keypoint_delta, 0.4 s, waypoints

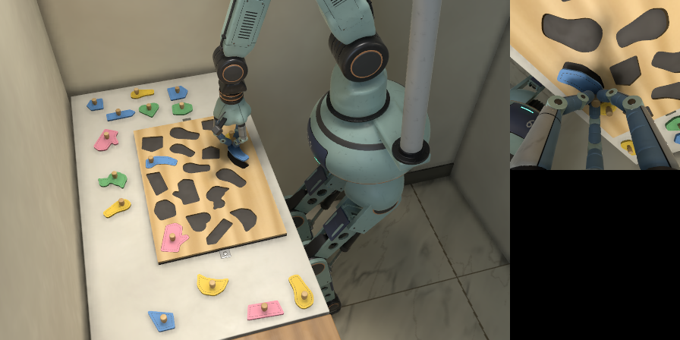R -56 1048 1057, 1 100 0, -61 0 79, 8, tips 0 -10 146, 11 6 146, -13 7 146. Base. Camera 1103, 0 74 67, 100 0 0

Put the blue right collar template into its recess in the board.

R500513498496501506506501494t500509495i487493492m513493493
